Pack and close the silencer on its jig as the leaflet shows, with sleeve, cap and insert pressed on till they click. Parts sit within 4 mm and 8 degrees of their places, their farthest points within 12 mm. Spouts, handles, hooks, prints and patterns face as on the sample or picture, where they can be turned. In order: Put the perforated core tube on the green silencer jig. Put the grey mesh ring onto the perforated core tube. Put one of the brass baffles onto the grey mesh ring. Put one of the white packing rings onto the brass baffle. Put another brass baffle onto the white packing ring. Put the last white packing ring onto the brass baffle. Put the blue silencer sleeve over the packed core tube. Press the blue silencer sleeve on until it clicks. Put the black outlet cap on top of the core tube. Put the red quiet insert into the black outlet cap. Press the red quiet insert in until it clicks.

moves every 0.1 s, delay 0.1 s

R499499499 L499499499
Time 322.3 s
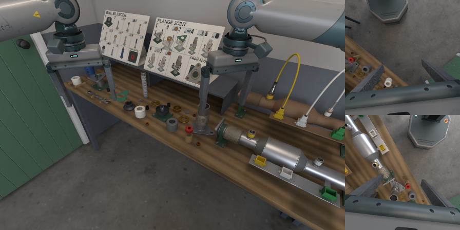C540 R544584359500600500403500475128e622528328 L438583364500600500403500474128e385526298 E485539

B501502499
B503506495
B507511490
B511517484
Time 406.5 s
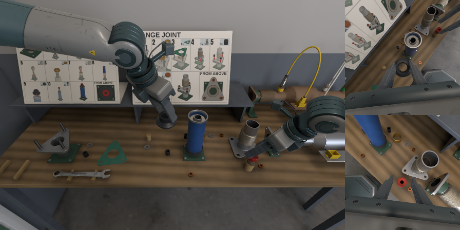C541 R577627346477591533582500557058e659543275 L502590356528592528570500429044e399514318 E500540

L556477516e555490515
L555488516
L546499513
L533505509
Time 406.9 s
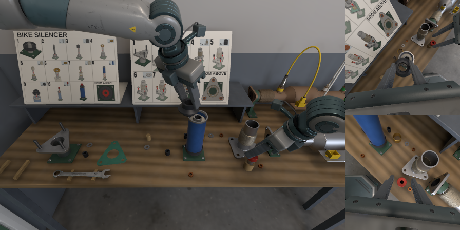C541 R577627346477591533582500557058e659543275 L521583361528592528570500429044e417509323 E500540

L518505505
hold
hold
hold
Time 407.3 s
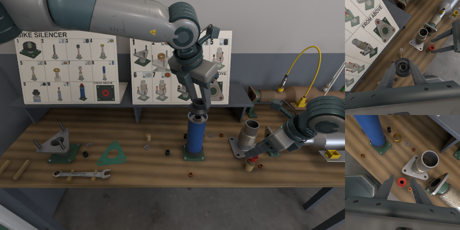C541 R577627346477591533582500557058e659543275 L527585363529591528570500429044e426510325 E500540

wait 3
L498499499
L498499498
hold
hold
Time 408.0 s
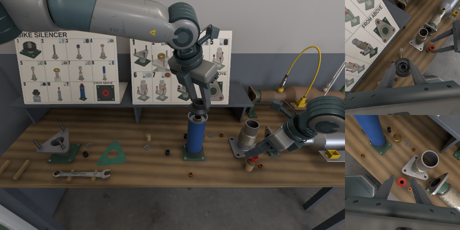C541 R577627346477591533582500557058e659543275 L527585363529591528570500429044e426510326 E500540

hold
R499502499 L499506499
R499505499 L499514499
R498508499 L499518499
R499509500 L499517499
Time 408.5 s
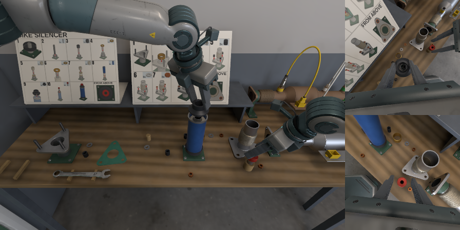C541 R577628346477591533582500557058e659543276 L527587363529591529570500429044e426511326 E500540

R499509500 L499514499
R499507499 L499514498
R499505499 L499514499
R499504499 L499514499
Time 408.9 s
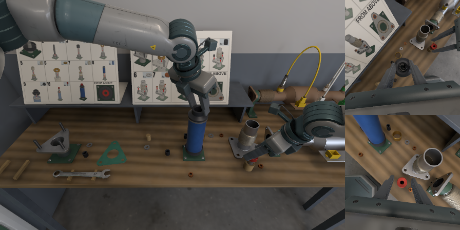C541 R577631346477591533582500557058e659545277 L527593363529591529570500429044e426514327 E500540

R499505499 L498519499
R499505500 L499522499
L498523498
hold
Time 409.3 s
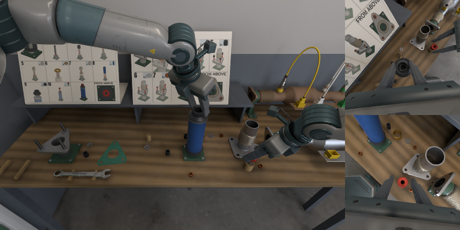C540 R577633347477591534582500557058e659546278 L528593364530590530570500429045e426515329 E500540

L499521499
R500499500500500500460 Le505506503
R500499500500500500460
R500499500500500500462
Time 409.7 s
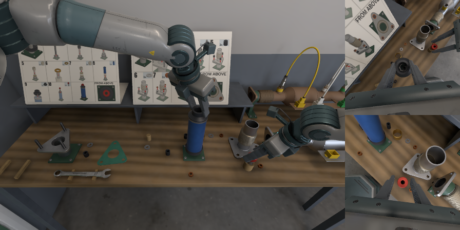C540 R577633347477591534582500557038e659546279 L528594364530590530570500429044e426516329 E500540

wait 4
R499499501
hold
L499520499
hold
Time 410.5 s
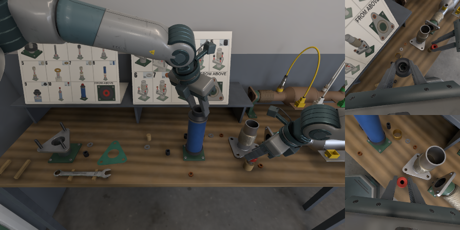C540 R577633347477591534582500557035e659546279 L528594364530590530570500429044e426515329 E500540

hold
hold
hold
R500500501
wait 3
L499510499
L499502499498499502519
L499500499
hold
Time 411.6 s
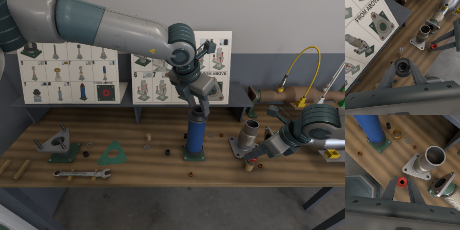C540 R577633347477591533582500557035e659545278 L527594364529591529570500429061e426514328 E500540

L499496498
hold
hold
hold
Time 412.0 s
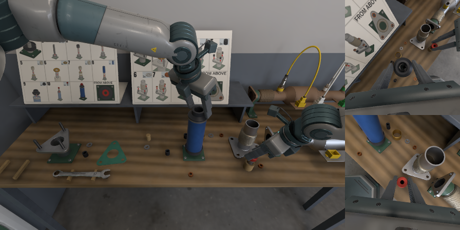C541 R577633346477591534582500557035e659546277 L527594363528591529571500429063e426514327 E500540

hold
R499490499 L494491498500500499540
R499480499 L486483497500500499540
R499466499 L469478495500500500540
R499458499 L453480492500500500528
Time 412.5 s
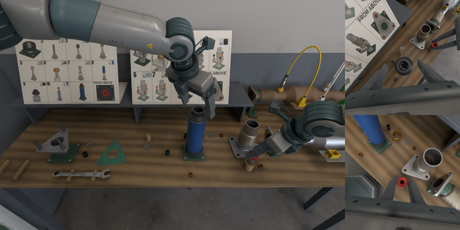C541 R577629346477591533582500557035e658545276 L525591363529591529571500429103e424513326 E500540

R499452499 L441485491
R497450500e499481494 L436488491e442499479
R489450503500499500500e494476504 L435490491e442502476
R479449506500498500500 L435491490e442503473
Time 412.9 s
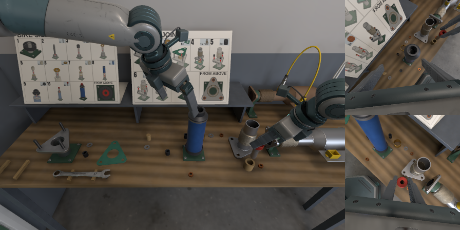C541 R577614346477591534582500557035e660540273 L506585361529591529571500429128e408511321 E500540

R468447509500497500500 L437493490e444507472
R462445511500496500500 L440495491e448509472
R458443513500495500500 L450498492
R456444513500494500500 L463501494
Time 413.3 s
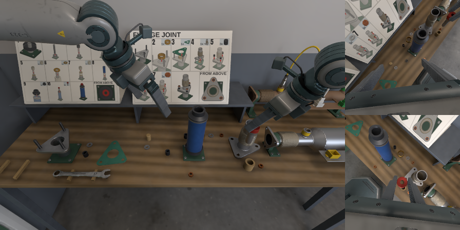C541 R567596350476591533580500560035e654529279 L485583358529591529571500429128e388513311 E500540

R453446514500494500500 L479502496
R451448515501494500500e462464530
R448452516501495500500e458464530
R445456517501495501500e455467530
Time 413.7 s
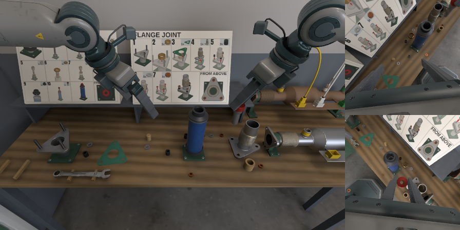C541 R549576356474592531575500566035e640514291 L478584357529591529571500429128e380515306 E500540

R442464517500495501500e451472533
R441474518500496501500e451479533
R450488515500497500500e457487529
R462499511501498500500e468495523
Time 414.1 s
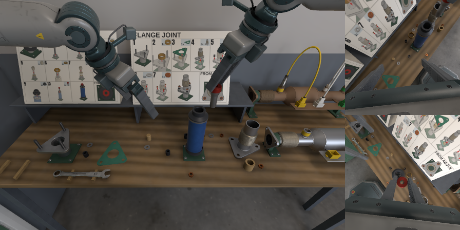C541 R532567361472592529572500569035e628506299 L478584357529591529571500429128e380515306 E500540

R479503506e482500514
Re493501507
L501499498
hold
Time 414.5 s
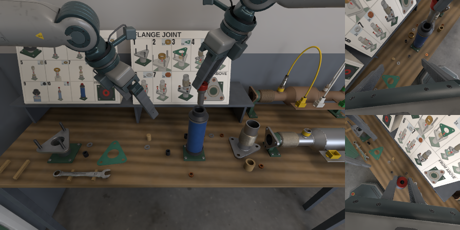C541 R525568364472591529571500570035e620505305 L478584357529591529571500429128e380515306 E500540

R500499499
hold
hold
hold
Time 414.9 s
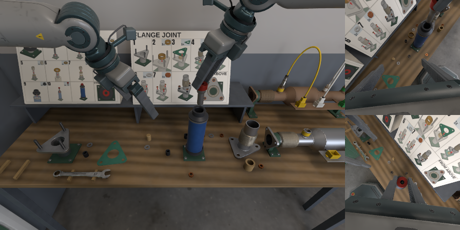C541 R525568364472591529571500570035e620505305 L478584357529591529571500429128e380515306 E500540

R501499497 L501499499
hold
hold
hold
hold
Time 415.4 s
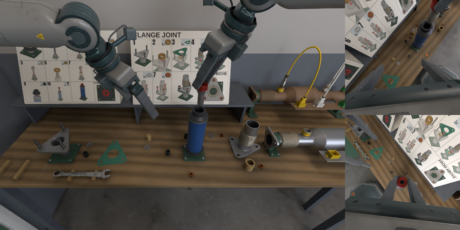C541 R525568363472591529571500570035e620505305 L479584357529591529571500429128e380515306 E500540

R500507498
R500515498
R500520498
R500520498
R500521499e500509505
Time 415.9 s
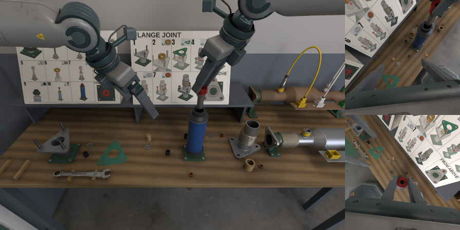C541 R525572363472591529571500570035e620507306 L479584357529591529571500429128e380515306 E500540

R500524498e500510506
R500526499e500510506
R500526499
R500524499
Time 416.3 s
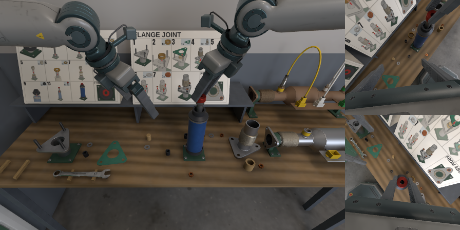C541 R525580363472591529571500570035e620509307 L479584357529591529571500429128e380515306 E500540

R500521498
R500514498
hold
R500501499
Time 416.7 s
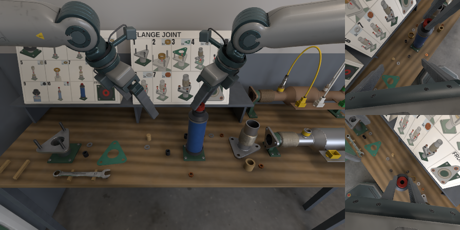C541 R525587363472591529571500570035e621513309 L479584357529591529571500429128e380515306 E500540

L500499498
hold
hold
R500500499500500500519
hold
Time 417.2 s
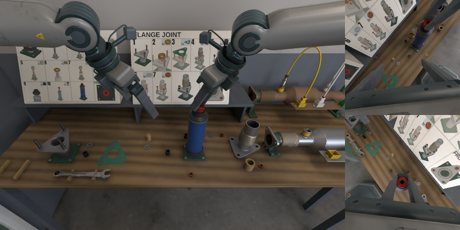C541 R525588363472591529571500570035e621513309 L479584357529591529571500429128e380515306 E500540

hold
hold
R499495499
R499488500
R498484501
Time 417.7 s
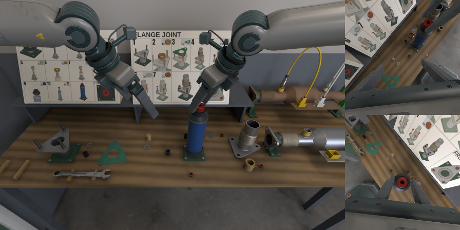C541 R525588363472591529571500570054e621513309 L479584357529591529571500429128e380515306 E500540

R499485500
hold
R500495499
hold
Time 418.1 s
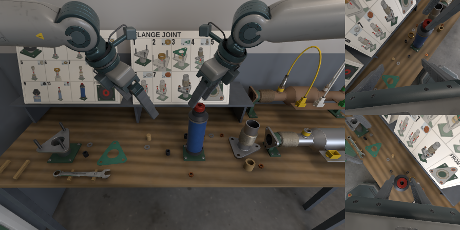C541 R524584364472591529571500570054e620511309 L479584357529591529571500429128e380515306 E500540

R500498499500500500460
hold
hold
hold
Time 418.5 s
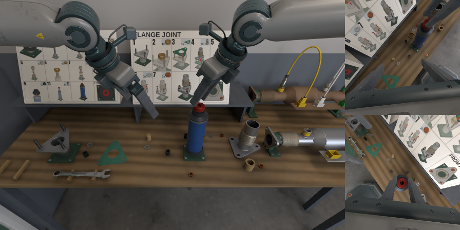C541 R524583364472591529571500570014e620511309 L479584357529591529571500429128e380515306 E500540

R500500499
R500504499e499501502
R500509499e499503503
R500513499e499505504
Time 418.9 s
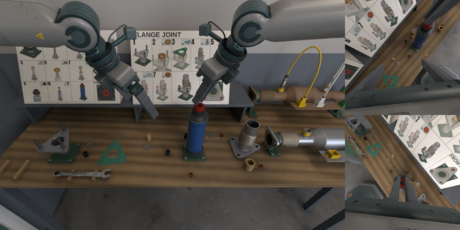C541 R524584364472591529571500570014e620511309 L479584357529591529571500429128e380515306 E500540

R500515499e499506504
R501516498
R501520499
R501521499
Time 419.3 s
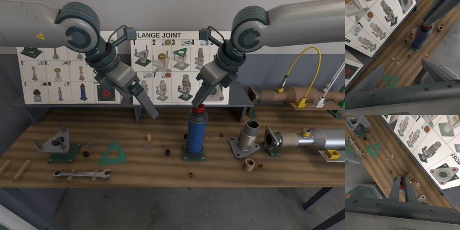C540 R524586364471591531571499570014e620512310 L479584357529591529571500429128e380515307 E500540

hold
hold
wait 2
R501509499
R502497499
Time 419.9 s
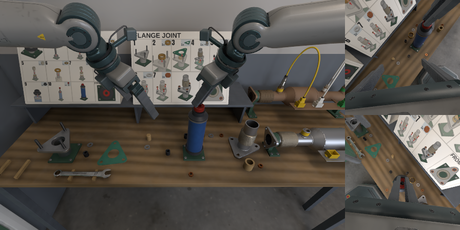C540 R524586365470590531571499570014e621512310 L479584357529591529571500429128e381515308 E500540

R511484499
R524471499499500499540e516493484
R541464497500500500540e529495474
R554468496500500500540e538502469
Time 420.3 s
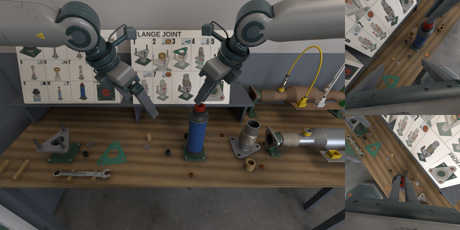C541 R529580364472591529571500570029e625510304 L479584357529591528571500429128e381515306 E500540

R562478498500500500540e542511468
R563487500500500500540e540515469
R553493500500500500540e532514474
R540496499500500500534
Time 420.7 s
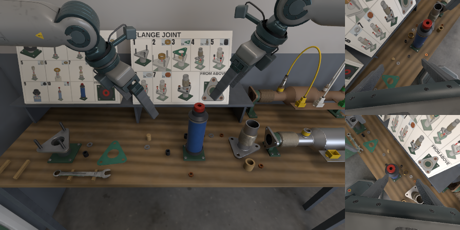C541 R546573364471591529571500570094e636513296 L479583357529591529571500429128e380515307 E500540

R523498498
hold
hold
hold
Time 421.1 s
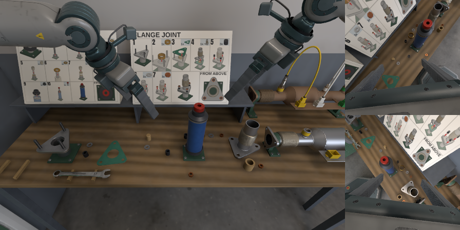C541 R557573363471591529571500570128e642516290 L479584357529591529571500429128e380515307 E500540

hold
hold
hold
hold
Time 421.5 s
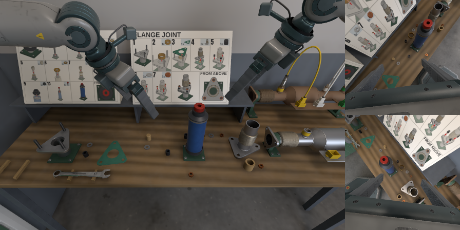C541 R557573363471591529571500570128e642516290 L479584357529591529571500429128e380515306 E500540

hold
hold
hold
hold
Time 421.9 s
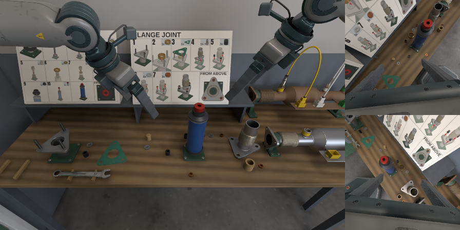C541 R557573363471591529571500570128e642516290 L479584357529591529571500429128e380515306 E500540

hold
hold
hold
hold
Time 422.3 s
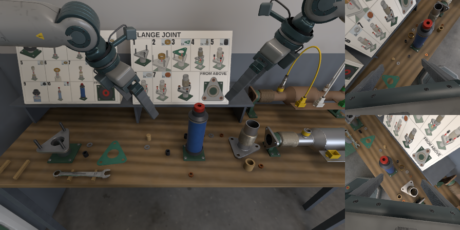C541 R557573363471591529571500570128e642516290 L479584357529591529571500429128e380515306 E500540

done
